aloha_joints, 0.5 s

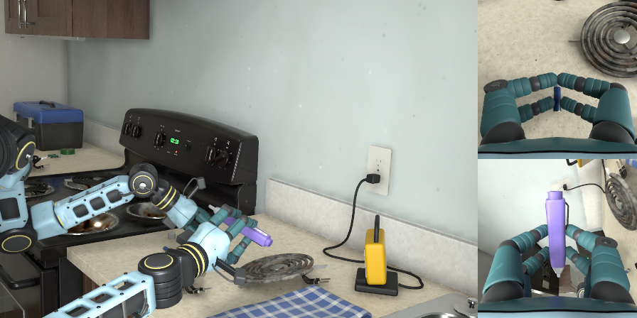R joints 44 0 -60 77 130 -4 108, 538 237 178, 44 88 17, -23 29 -93, 16, tips 19 -16 130, 19 16 131, -19 17 131, -19 -16 131. L joints -23 30 41 122 -145 66 -83, 432 536 53, 72 28 -64, 36 -93 0, 0, tips 19 6 108, 19 -7 108, -19 -11 108, -19 11 109. Torso joints 730. Camera 688 -821 514, -15 97 -19, 99 16 4
[-0.396, 0.519, 0.709, 2.135, -2.527, 1.149, -1.441, 0.00, 0.019, 0.006, 0.108, 0.019, -0.007, 0.108, -0.019, -0.011, 0.108, -0.019, 0.011, 0.109, 0.764, -0.002, -1.055, 1.337, 2.263, -0.077, 1.890, 0.15, 0.019, -0.016, 0.130, 0.019, 0.016, 0.131, -0.019, 0.017, 0.131, -0.019, -0.016, 0.131, 0.730]

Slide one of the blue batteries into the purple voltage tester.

[-0.377, 0.550, 0.738, 2.162, -2.502, 1.212, -1.426, 0.00, 0.019, 0.006, 0.108, 0.019, -0.007, 0.108, -0.019, -0.009, 0.108, -0.019, 0.009, 0.107, 0.762, -0.003, -1.054, 1.336, 2.262, -0.078, 1.888, 0.01, 0.019, 0.010, 0.117, 0.019, -0.026, 0.100, -0.019, -0.026, 0.100, -0.019, 0.025, 0.101, 0.730]
